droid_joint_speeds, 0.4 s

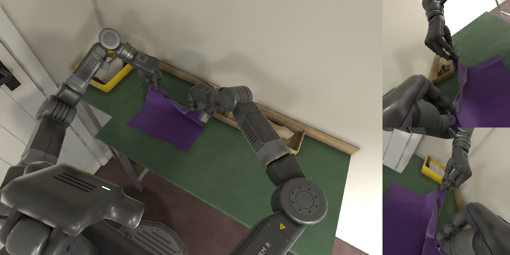R joints 109 21 -93 75 117 -46 -25, 593 54 119, 6 20 -98, 30 93 21, 0, tips 12 42 124, 24 49 125, 7 50 125, -10 43 56, -22 42 51. L joints 81 40 -38 68 100 -89 -51, 607 239 117, 6 -21 -98, -27 94 -22, 0, tips 14 -36 126, 24 -50 126, 4 -48 126, -10 -43 56, -22 -42 51. Torso joints 174. Base. Camera 146 -154 775, 47 23 -85, 49 -87 4

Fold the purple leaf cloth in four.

[0.00, -0.02, 0.00, -0.08, 0.05, -0.01, -0.06, 1.00, 0.000, 0.000, 0.000, 0.000, 0.000, 0.000, 0.000, 0.000, 0.000, 0.000, 0.000, 0.000, 0.000, 0.000, 0.000, 0.02, -0.02, 0.00, -0.05, -0.01, 0.02, 0.00, 1.00, 0.000, 0.000, 0.000, 0.000, 0.000, 0.000, 0.000, 0.000, 0.000, 0.000, 0.000, 0.000, 0.000, 0.000, 0.000, 0.000, 0.000, 0.000, 0.000]
